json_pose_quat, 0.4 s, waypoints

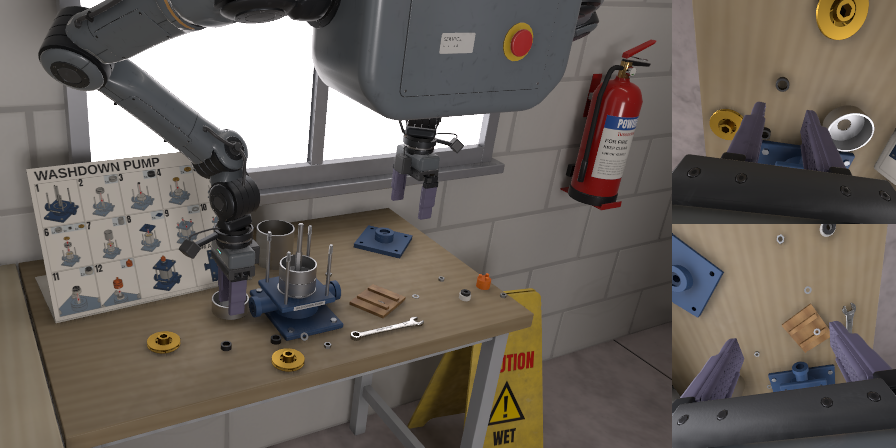R 362 -272 986, 0 -1 -100, -100 0 0, 94. L 286 166 881, 0 0 -100, 100 0 0, 40. Base. Camera -747 577 1570, 78 -47 -42, -48 -87 9
{"right": {"position": [0.362, -0.272, 0.986], "rotation": [0.003, 0.708, -0.706, 0.002], "gripper": 0.094}, "left": {"position": [0.286, 0.166, 0.881], "rotation": [0.002, -0.709, -0.705, -0.001], "gripper": 0.040}, "base": [0.000, 0.000, 0.000]}

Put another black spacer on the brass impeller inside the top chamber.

{"left": {"position": [0.282, 0.178, 0.812], "rotation": [0.000, -0.705, -0.709, 0.000]}}
